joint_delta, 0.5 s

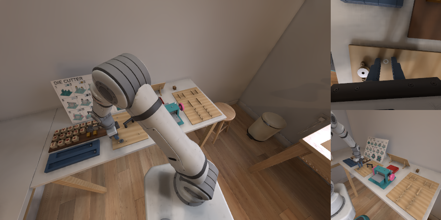R joints -48 33 110 0 38 118, 397 376 20, 0 0 -100, 94 34 0, 23. Torso joints 428. Base. Camera 0 135 657, 65 -13 -75, -19 -98 0

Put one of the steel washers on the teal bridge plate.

R503502499507502491486
